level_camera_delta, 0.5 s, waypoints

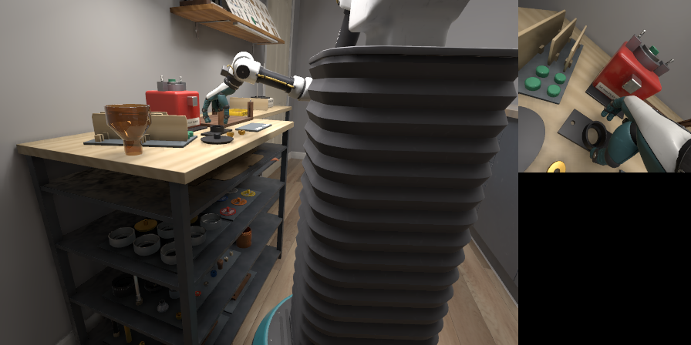R -157 134 1002, 0 100 0, -93 0 37, 60, tips 15 10 124, 23 84 126, 6 84 126, -10 40 66, -21 39 59. Base. Camera 1025, 1 32 95, 100 -2 0

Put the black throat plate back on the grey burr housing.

R500527501500500499499t500500500i500500500m500500500r500500499l500500500 B500500500
